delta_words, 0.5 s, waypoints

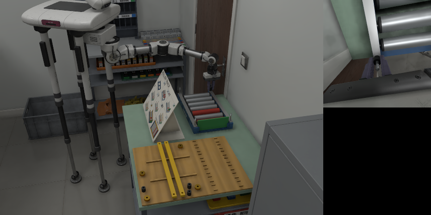R 328 1094 1947, -1 100 -1, -96 -1 -27, 19. Base. Camera 1169, -1 54 84, 100 2 0

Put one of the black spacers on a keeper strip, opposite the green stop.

R right 0 tipaway 0 open 15 B500500500
